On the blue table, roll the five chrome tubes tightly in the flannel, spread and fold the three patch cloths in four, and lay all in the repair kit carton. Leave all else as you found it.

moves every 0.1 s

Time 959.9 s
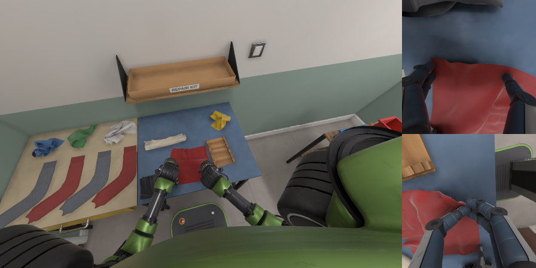C558 R508713311496600499511499401000t500494644i512503646m488501645e578651238 L460719317500600499473501596123t500572645i512431646m488431646e440655218

R505502496 L501500495t500490503i500507502m500506502
R505502496501501499500 L501500495t500483504i500511503m500510503
R506503497501501498500 L501501495t500482504i500512503m500512503
R506503497500502498500 L501502495t500487502
R505502497 L501502495t500494500i500505500m500505500
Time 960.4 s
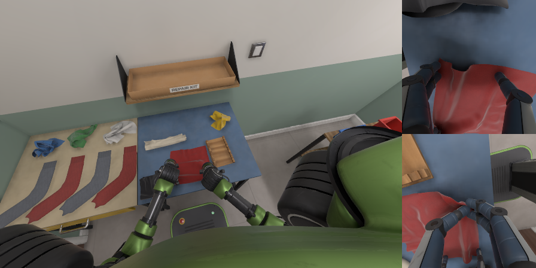C558 R510715310497600500509500400000t500494644i512503646m488501645e579650238 L461718315500600500473500596099t500557649i512441649m488441649e439655217

R505502497500502499500 L501503495t500500499i500501499m500501499
R505502497 L501503495t500503499i500498499m500498499
R505502497500501499500 L501503495t500503499i500497499m500498499
R505502496500501498500 L501502494t500503499i500497499m500498499
R505502497 L501502495t500503499i500497499m500498499
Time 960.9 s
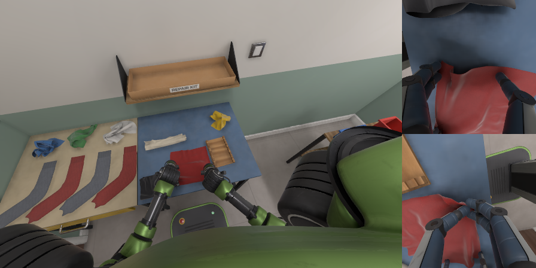C558 R512716308499600500507500400000t500494644i512503646m488501645e580649237 L462718314500600499473500596102t500560647i512441648m488441648e439655216

R504502497501501499500 L500501496t500502499m500498499
R503501498501501499500 Lm500498499
Lt500501499i500499499
hold
hold
Lt500499500
